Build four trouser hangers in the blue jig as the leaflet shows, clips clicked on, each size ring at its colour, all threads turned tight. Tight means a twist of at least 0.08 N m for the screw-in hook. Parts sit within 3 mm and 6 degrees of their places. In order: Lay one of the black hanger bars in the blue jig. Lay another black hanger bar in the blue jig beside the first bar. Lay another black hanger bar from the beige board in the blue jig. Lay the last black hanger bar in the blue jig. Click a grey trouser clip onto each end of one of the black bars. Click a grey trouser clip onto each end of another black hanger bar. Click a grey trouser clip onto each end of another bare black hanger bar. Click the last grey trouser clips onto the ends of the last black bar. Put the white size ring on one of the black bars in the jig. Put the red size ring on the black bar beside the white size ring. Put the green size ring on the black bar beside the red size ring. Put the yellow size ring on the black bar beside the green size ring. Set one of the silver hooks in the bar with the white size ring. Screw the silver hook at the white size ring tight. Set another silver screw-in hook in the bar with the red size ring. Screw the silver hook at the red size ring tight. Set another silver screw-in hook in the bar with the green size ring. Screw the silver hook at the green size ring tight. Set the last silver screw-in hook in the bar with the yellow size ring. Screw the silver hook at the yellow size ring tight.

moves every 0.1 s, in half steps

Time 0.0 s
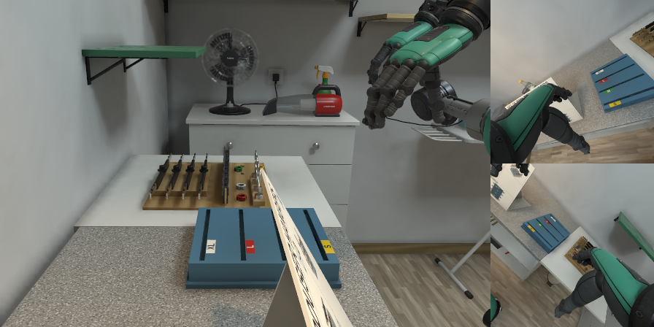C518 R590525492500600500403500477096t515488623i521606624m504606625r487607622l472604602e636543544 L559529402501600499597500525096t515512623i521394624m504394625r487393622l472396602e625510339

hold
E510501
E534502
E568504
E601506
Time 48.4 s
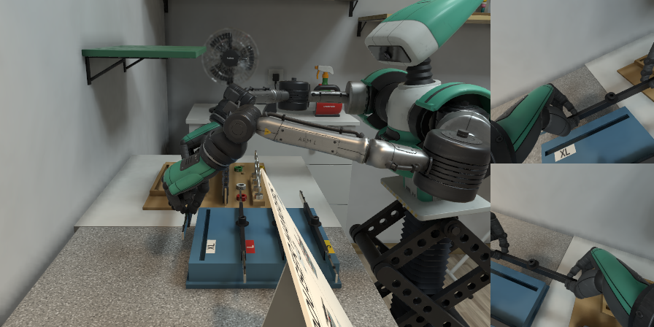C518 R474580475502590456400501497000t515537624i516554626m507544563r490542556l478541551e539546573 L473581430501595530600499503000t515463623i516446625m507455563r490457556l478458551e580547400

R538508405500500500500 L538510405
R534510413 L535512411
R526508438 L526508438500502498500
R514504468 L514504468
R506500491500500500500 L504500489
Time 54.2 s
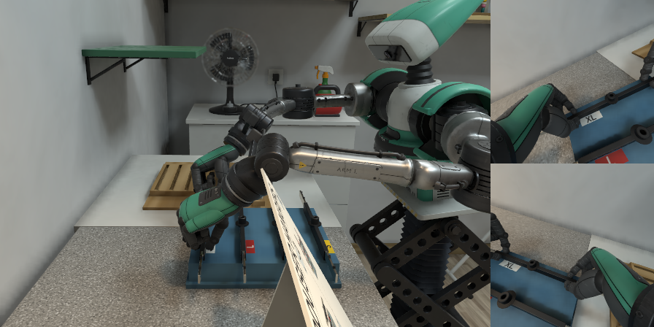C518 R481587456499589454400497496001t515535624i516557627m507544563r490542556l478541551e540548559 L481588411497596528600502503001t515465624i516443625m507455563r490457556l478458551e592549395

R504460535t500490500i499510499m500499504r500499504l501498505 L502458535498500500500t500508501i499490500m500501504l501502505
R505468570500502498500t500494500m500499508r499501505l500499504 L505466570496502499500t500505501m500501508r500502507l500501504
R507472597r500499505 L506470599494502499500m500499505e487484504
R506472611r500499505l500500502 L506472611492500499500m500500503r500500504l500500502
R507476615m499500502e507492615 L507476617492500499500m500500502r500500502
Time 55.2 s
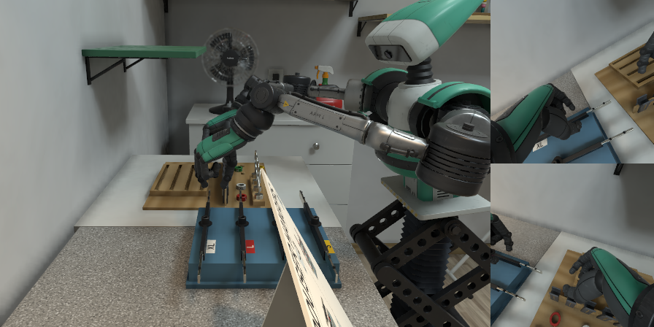C518 R484576504499588453400497497013t515527624i515567626m506543573r490540566l478540558e545544605 L483576458499598518600501502013t515473625i515433625m506457573r490459566l479460559e579544401

R509500620498500498500l501499501e552506593 L509500618494500499500l500501501
R509500620e557506586 L507500617494500499500m500500501
R507502617e562506581 L507500617494500499500
R507502615 L507500617494500499500
R507506617500500498500 L509506618492500499500
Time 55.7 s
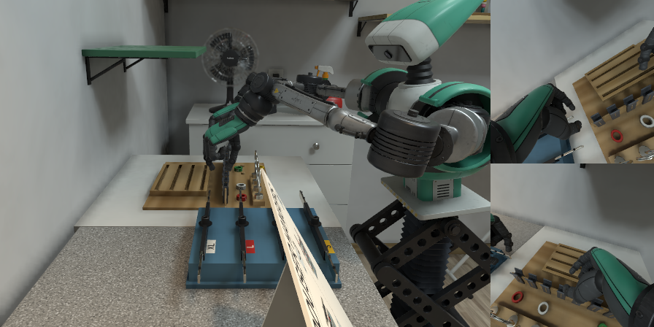C518 R485576534500588452400498497013t515527624i515567626m506543574r490540566l479539559e560546627 L485577488500599512600500503013t515473625i515433625m506457574r490459566l478461560e562542415

R507508617 L507508617492500501500
R507512615498500498500 L507512617494500501500
R508518613 L507516615494500499500e449494590
R508522611 L508522611494500499500e457492592
R506524603 L508522601494500501500e466494587
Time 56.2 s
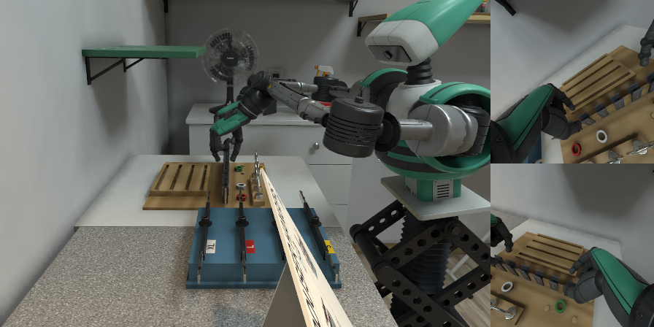C518 R487580563501587452400500497013t515527624i515567626m506543574r490540566l479539559e578548640 L487581518500600505600499503013t515473625i515433625m506457574r490459566l478461560e548540437

R505516570 L505516570
R504508535 L504508535
R500502510 L500502510500500500500
R500500502
L500500500
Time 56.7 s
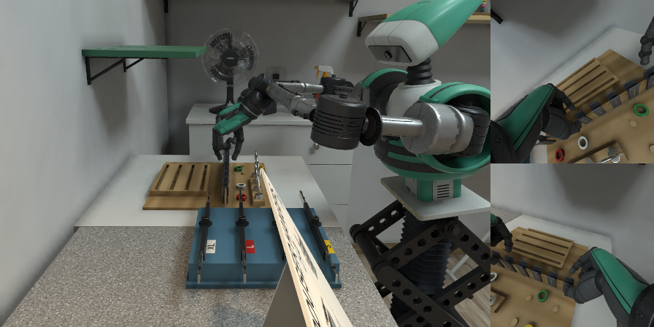C518 R487583573501587452400500497013t515527624i515567626m506543574r490540566l479539559e584549643 L488583528500600503600500503013t515473625i515433625m506457574r490459566l478461560e545540446

hold
hold
R500500500
hold
hold
R498508500 L498506500
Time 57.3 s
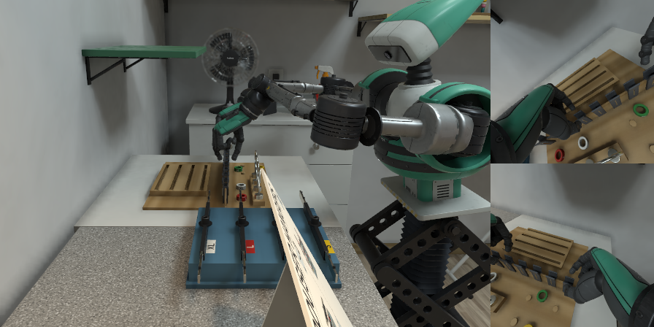C518 R487583573501588452400500497013t515527624i515567626m506543574r490540566l479539559e584549643 L488583528500600503600500503013t515473625i515433625m506457574r490459566l478461560e545540446

R496516499 L496514499502500500500
R496526499500498498500 L496524499
R498530500t500503500i500496500 L498530500t500497500i500503500
R500532500t500505500i500494500 L500534500t500495500i500505500
R502528500t500505500i500494500 L500530500t500495500i500505500
